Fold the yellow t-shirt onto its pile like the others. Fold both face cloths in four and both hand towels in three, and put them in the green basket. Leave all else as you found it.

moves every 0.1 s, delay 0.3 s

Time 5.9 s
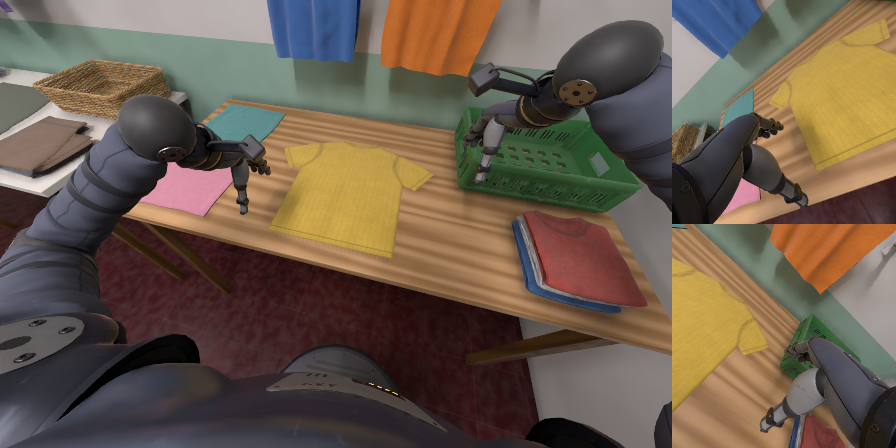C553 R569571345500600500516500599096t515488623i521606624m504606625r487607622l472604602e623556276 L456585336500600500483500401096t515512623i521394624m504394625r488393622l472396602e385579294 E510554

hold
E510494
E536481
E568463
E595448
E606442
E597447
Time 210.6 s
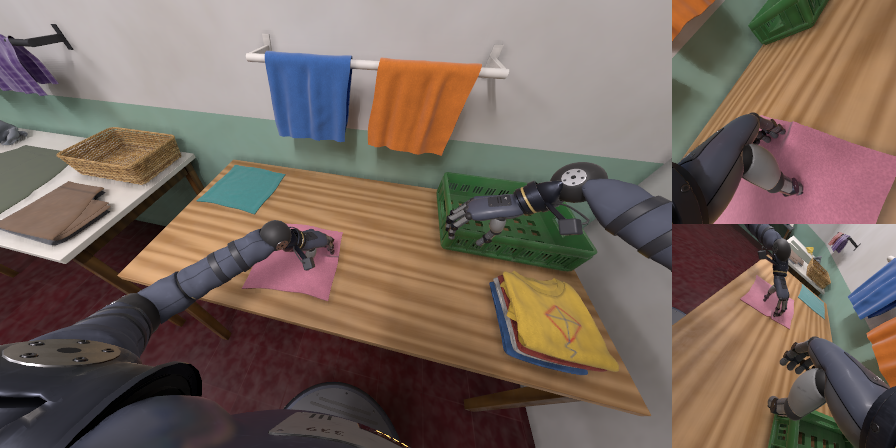C548 R581610340496600501406496533051t515514624i521580625m504580625r487581622l472583609e630561260 L489651349501600501426501432082t514499625i521403626m504401626r487404622l472405607e406611288 E514548

L532501494
L532501494500501499500t501499500i500501500m500501500
L532501494
L531501494
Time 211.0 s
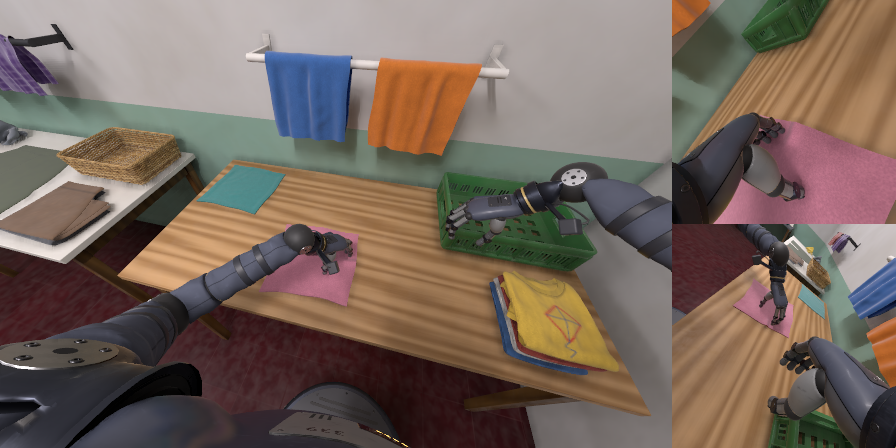C548 R581610340496600501406496533051t515514624i521580625m504580625r487581622l472583609e630561260 L503652346501600501426501432086t514503624i521401626m504401625r487406622l472406607e417616290 E514548

L532501494r500501500
L532501494
L532501494r500501500
L532501494501500500500
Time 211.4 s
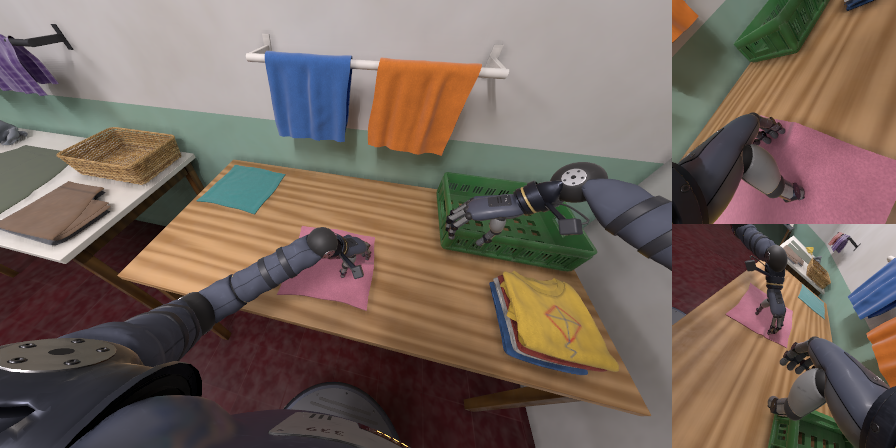C548 R581610340496600501406496533051t515514624i521580625m504580625r487581622l472583609e630561260 L517652344502600500426502433086t514503624i521403626m504402625r487406622l472406607e429619292 E514548

L532501494
L531501494500501500500
L532501494
L527501495
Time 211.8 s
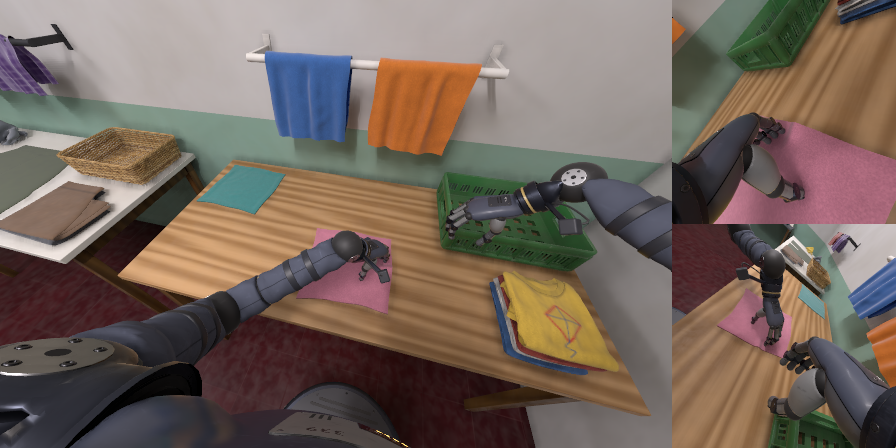C548 R581610340496600501406496533051t515514624i521580625m504580625r487581622l472583609e630561260 L532652342502600501426502433086t514503624i521403626m504402625r487407622l472406607e442620294 E514548

L519501496l500501501
L511501498
hold
L501501500
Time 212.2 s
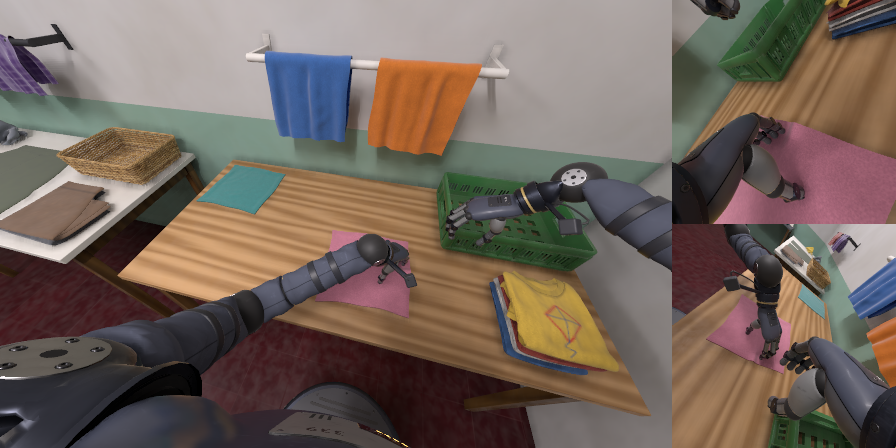C548 R581610340496600501406496533051t515514624i521580625m504580625r487581622l472583609e630561260 L544652339501600501425501434086t514503624i521403626m504402625r487407622l472406607e452620294 E514548

hold
hold
hold
R500503504t500501500i500499500m500499500r500499500l500499500 L499491500l500499500
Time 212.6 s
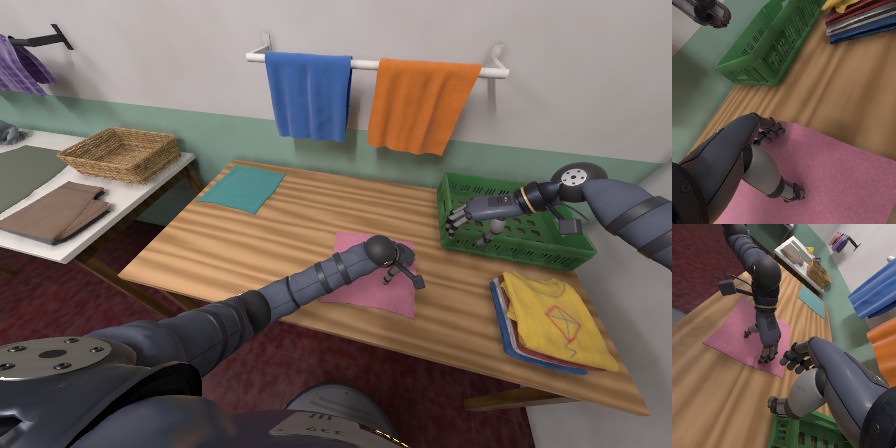C548 R581610340496600501406496533051t515514624i521580625m504580625r487581622l472583609e630561260 L546652339501600501425502434086t514503624i521403626m504402625r487407622l472407608e454619294 E514548

R499507508t500503500i500497500m500497500r500497500l500497500 L498481500t501497500i500503499m500504500r500498500l500498499
R498511512t500506500m500499500 L497476502501503499500t501495501i500501500m500502500r500501500l500499500
R496514515501499500500t500503500i500497500m500497500r500497500l500498500 L495475504501506500500t500488501i500505501m500504500l500501500
R493514517502497499500t500503500m500499500l500498500 L488478511501510501500t500496500i500505500m500505500r500503500
R491513518502497499500t501509499i500495500m500497500r500497500l500497500 L480482520502514500500t500499499i500508499m500505500r500505500l500505501
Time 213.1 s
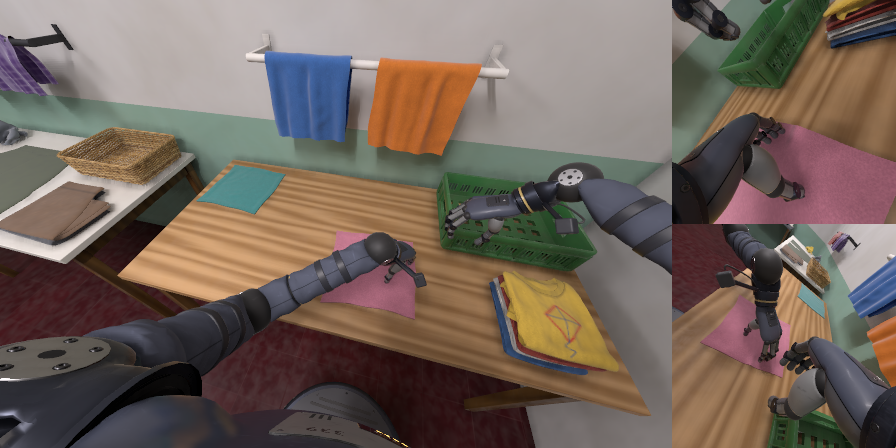C548 R581612342496600500406496533048t515515624i521578625m504578625r487579622l472581609e628562263 L546646339502600501425502434081t515501624i521405625m504404625r487406622l473407608e453618296 E514548

R488513518502497499500t500501500i500499500m500499500 L472486527502516500500t500500499i500502499m500505500r500505500
R487513518502497499500t500506500i500496500m500497500r500497500l500497500 L467489531502515500500t500497500i500505500m500509500r500505500l500507501
R486513517502497499500t499498500i500499500m500497500 L466492532502515500500t500495500i500506500m500505500r500505500
R486514515503497499500t500503500i500498500m500499500r500498500l500497500 L467495531501515500500t500495500m500505500r500505500l500506500
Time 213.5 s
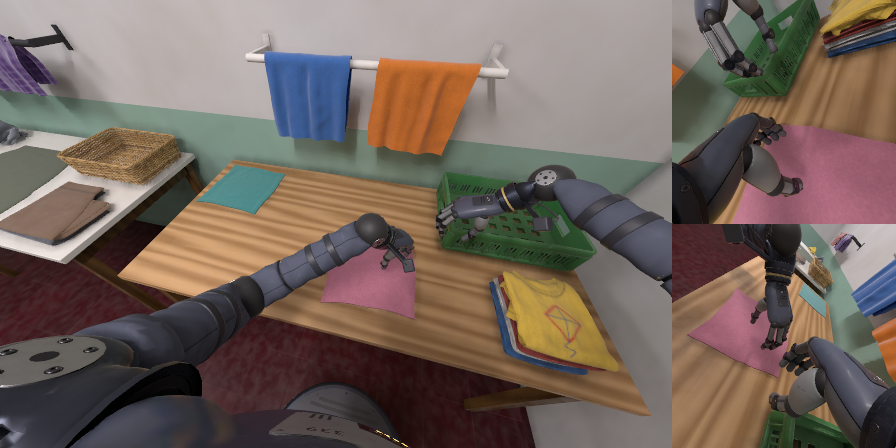C548 R578618350497600503405496530037t516523624i521574625m504576625r487576622l472578609e622566270 L539637345502600504414503448070t515495624i521412625m504409625r487411622l473410608e445613303 E514548

R486515514502497499500t500498500m500498500 L469498529501516500500t500496500i500505500m500505500r500505500l500505500
R485517514501497500500t500503500i500498500m500499500r500498500l500498500 L471501526501516500500t500492500i500505500m500509500r500505500l500505500
R483518513501498500500t500499500m500497500e484506515 L472505524501516500500t500496500i500505500m500505500r500505500l500504500
R482519512501499500500t500504500i500498500m500499500r500498500l500498500 L472508524501517500500t500493500i500505500m500505500r500505500l500506500
